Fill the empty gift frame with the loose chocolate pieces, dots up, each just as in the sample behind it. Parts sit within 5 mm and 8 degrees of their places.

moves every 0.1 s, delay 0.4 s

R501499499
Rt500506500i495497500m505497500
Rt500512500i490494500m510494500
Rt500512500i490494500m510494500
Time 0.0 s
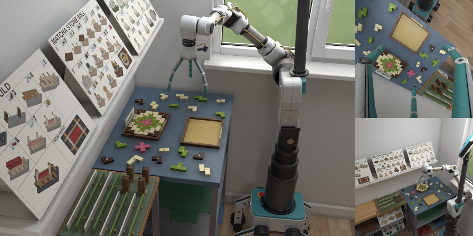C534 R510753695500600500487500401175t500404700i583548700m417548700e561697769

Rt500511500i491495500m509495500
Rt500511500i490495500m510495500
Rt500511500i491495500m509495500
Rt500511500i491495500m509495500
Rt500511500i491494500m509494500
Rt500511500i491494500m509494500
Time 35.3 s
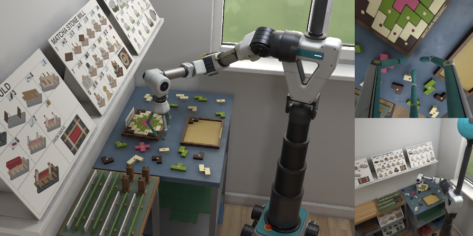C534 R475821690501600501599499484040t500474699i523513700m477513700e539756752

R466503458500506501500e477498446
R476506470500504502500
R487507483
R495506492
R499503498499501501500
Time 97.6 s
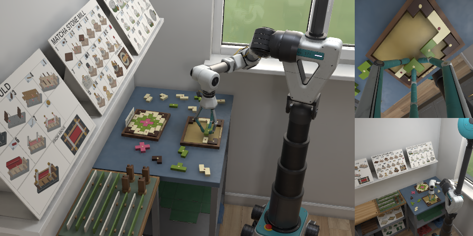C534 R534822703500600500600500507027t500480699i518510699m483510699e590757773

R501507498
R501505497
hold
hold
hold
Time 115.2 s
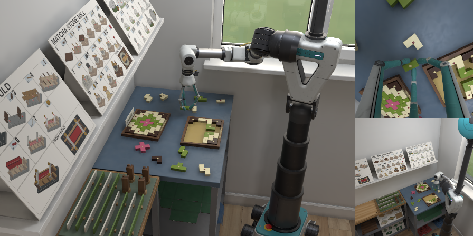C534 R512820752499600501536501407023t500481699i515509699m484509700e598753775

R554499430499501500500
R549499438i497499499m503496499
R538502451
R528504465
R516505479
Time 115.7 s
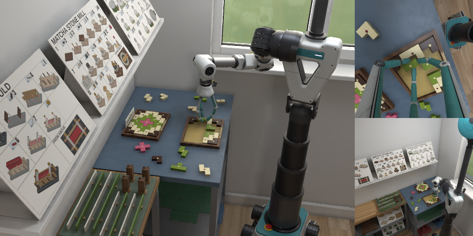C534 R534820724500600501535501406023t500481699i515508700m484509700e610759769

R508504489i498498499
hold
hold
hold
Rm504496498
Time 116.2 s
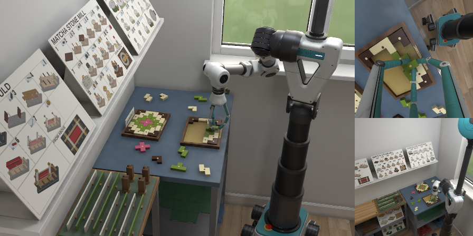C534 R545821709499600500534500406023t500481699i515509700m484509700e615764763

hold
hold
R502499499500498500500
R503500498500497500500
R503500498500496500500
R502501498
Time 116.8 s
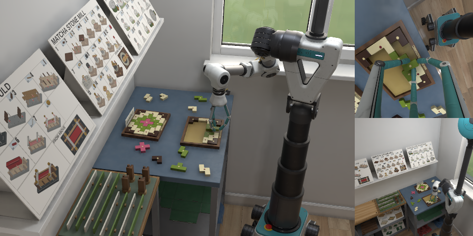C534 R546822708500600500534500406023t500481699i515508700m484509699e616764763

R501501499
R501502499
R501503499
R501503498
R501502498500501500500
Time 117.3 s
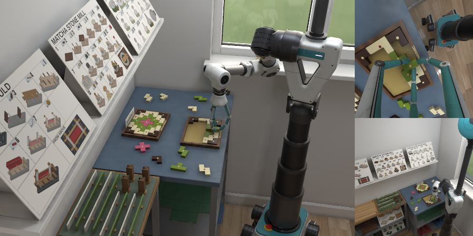C534 R547822708500600500537500407023t500481699i515508700m484509699e616763764

R500501497
hold
R500499498501501500500
hold
R501499499
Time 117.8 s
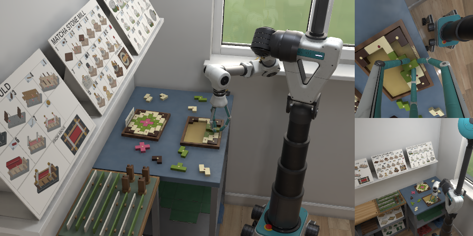C534 R547823708500600500538500407023t500481699i515508700m484509699e616763763

hold
hold
hold
Rt500503499i499498499m503497499
Rt500501500i500499500m501499500
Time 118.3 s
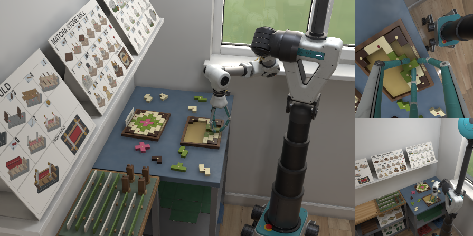C534 R547823707500600500536500407023t500481699i515508700m484509699e616764763

Rt500499500i500501500m499500500
Rt500499500i501501500m499501500
Rt500498500i502501500m498501500
Rt500498500i503501500m498501500
R500495499t500495500i506504500m495503500
R500491499t500495500i506504500
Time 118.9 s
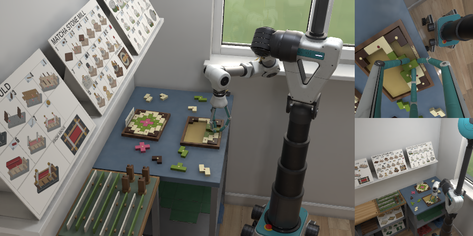C534 R547823708500600500536500407025t500480700i515508700m483509700e616764763

R495491503500501500500
R489493509500502500500
R477497521500504500500
R465498533500506500500
R452499546500508500500
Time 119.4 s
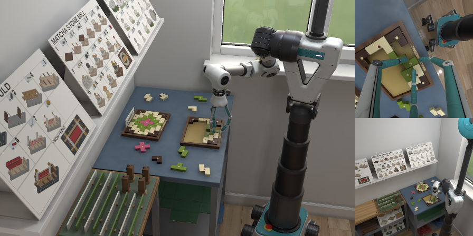C534 R547822708500600500536500407037t500475700i521512700m478512700e616764763

R443499554500509500500
R437499559500510501500
R435499561500510501500
R434499562501511501500
R434498563501511501500e455495508
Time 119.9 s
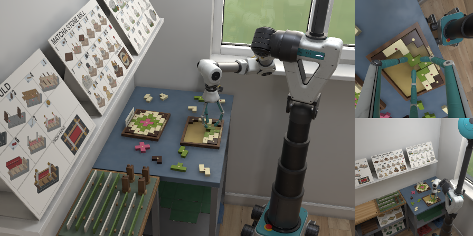C534 R538821716500600500531500405040t500473700i523513700m477513700e611763765

R434498562501511501500e453494506
R434498562501511501500e450492505
R435498562501511501500e447489504
R435498562501511501500e444487503
R435498562501511501500e441484501
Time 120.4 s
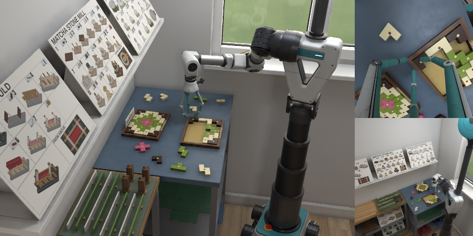C534 R511821742501600499517499401040t500473700i523513700m477513700e598760770

R435498561501510501500e439481498
R441498556501509501500e440480496
R448499550502509501500
R455499543502508501500
R459499539502507501500
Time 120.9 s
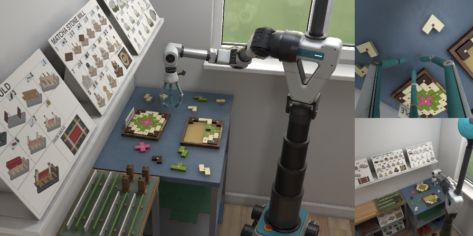C534 R489821764501600499504499400040t500473700i523513700m477513700e579756772

R463499535501506501500
R466500532501506501500
R473504526
R479507520502504501500
R487508512
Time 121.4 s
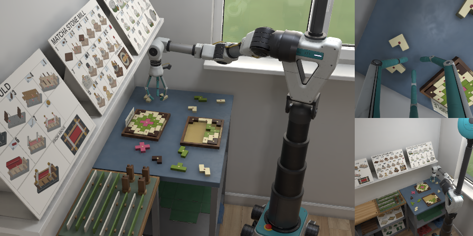C534 R467821785501600499492499400040t500473700i523513700m477513700e559749771

R493506506
hold
hold
R501499498500500500500
R502499498
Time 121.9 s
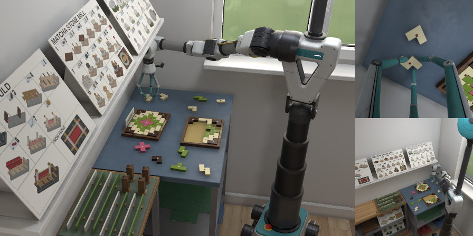C534 R458824795500600500487500401040t500473700i523513700m477513700e545742767

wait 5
R502498498
hold
hold
hold
R502503498
R502508498
R502511498
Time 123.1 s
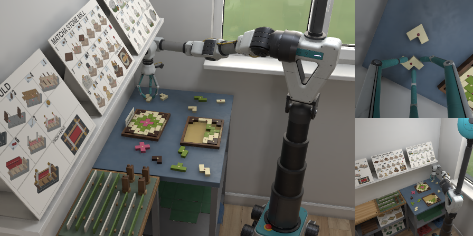C534 R458825795500600500486500401040t500473700i523513700m477513700e544741767

R502510498
R501506498
hold
hold
hold
hold
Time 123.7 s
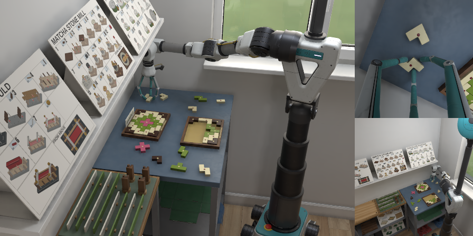C534 R458828795500600500486500401040t500473700i523513700m477513700e544742766

Rt500503500i497498500m503499500
Rt500506500i495497500m505497500
hold
Rt500506500i495497500m504497500
Rt500504499i495497499m505497499
Rm505497498
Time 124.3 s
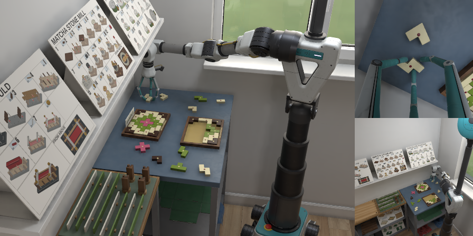C534 R458829795500600500486500401040t500473700i523513700m477513700e543743766

R502497498t500505498i495497498m506496498
R502488498
R503478498t500504499e496495500
R506473494
R512474490
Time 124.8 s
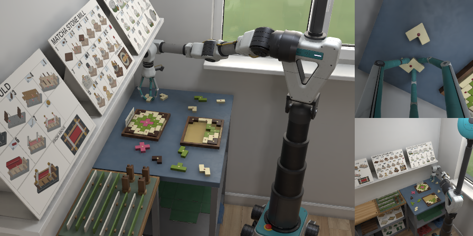C534 R458829795500600500486500401027t500480700i517510700m482510700e543743766

R520481483500499500500
R527487477
R533492472500498500500
R538495468500498500500
R541496465500497500500e537520505
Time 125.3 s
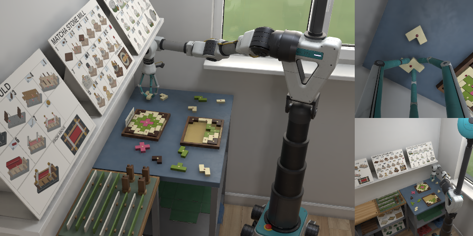C534 R459823794500600500486500401026t500480699i516509699m483510700e546743767

R545498462e539521503
R552498457499497499500e544522501
R559499451499497499500e549521500
R564498446499496499500i496499499e553520499
R567498444499496499500e554518497
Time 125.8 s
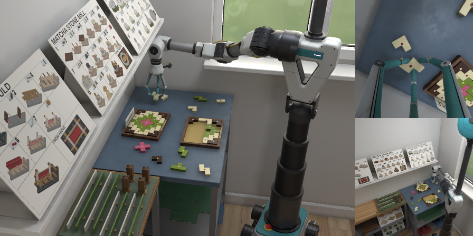C534 R470820785499600501489501401026t500480699i516509699m483510700e561748772

R568498443499496499500e553517495
R568499443499496499500
R569499442499496499500
R568499442499496499500
R568499442499496499500
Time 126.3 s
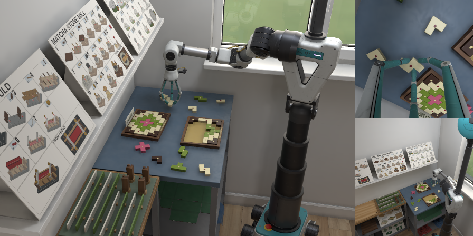C534 R491820767499600501493501400026t500480699i516510699m483510700e582757772

R568499443499496499500
R568499443499496499500e548508483
R567498444499496499500
R563499447499496499500
R556500452
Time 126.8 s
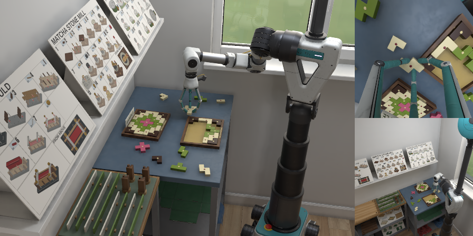C534 R516820746499600501498501400026t500480699i516510699m482510700e603761769

R544502463499497499500
R531504473
R518504484
R509504491
hold
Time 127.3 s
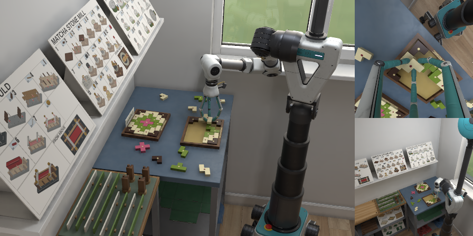C534 R541820725500600500503500400026t500480699i516510699m482510700e622763762

hold
hold
hold
hold
hold
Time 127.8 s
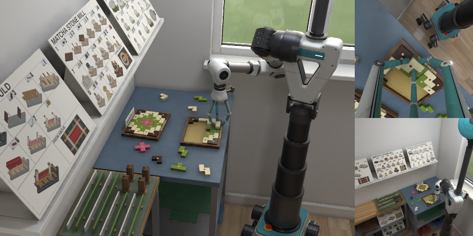C534 R549821719500600500505500400026t500480699i516510699m482510700e628763759

hold
R500500499
hold
hold
R500499499
R500499499
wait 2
R501500499501501501500
R501501499
R501502499
R501503499501501500500i497497499m506497498
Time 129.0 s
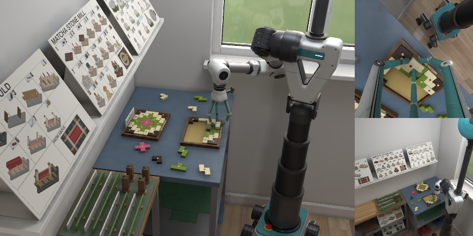C534 R548822719500600499505499400026t500480699i516510699m482510700e628763759

hold
R501502499
R501501499500501500500
hold
R500500498500501500500
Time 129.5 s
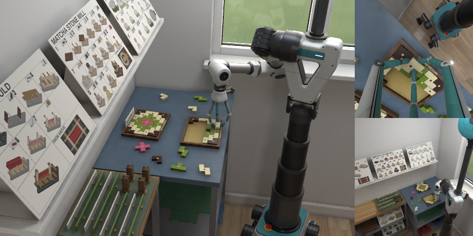C534 R548823719500600500504500400026t500480699i517509699m483510700e628763758

R500499498500501500500
Ri496499499m506496498
hold
hold
R501496499
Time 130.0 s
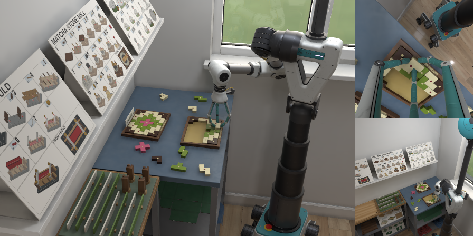C534 R548823719500600500503500400026t500480699i517509699m483510699e629764758

R501494499
R500494499500502500500
R500496498500503499500
hold
hold
